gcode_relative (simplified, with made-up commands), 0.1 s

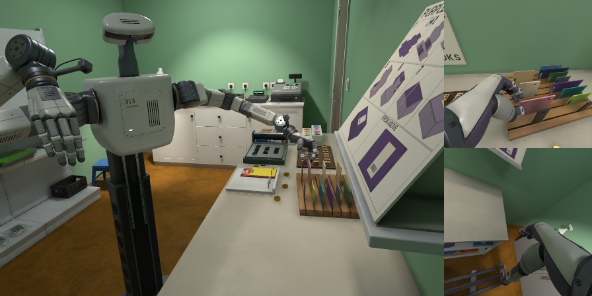R 456 -326 383, 0 0 -100, 100 0 0, 96, tips 15 -12 123, 21 106 124, 4 106 125, -13 107 122, -28 104 102. L 406 621 108, 48 -46 -74, -74 -67 -6, 13, tips 15 -33 125, 24 -61 125, 6 -61 125, -10 -40 66, -21 -39 60. Base. Camera 1125 -457 559, -74 60 -29, 64 76 -5

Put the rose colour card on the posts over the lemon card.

T2 G91 G1 X2.3 Y-2.3 Z-3.9 A0.0 B0.0 C0.0 S11.0
T2 M100 (thumb) 0.0 -3.0 0.0
T2 M100 (index) 0.0 3.1 -0.5
T2 M100 (middle) 0.0 2.5 0.0
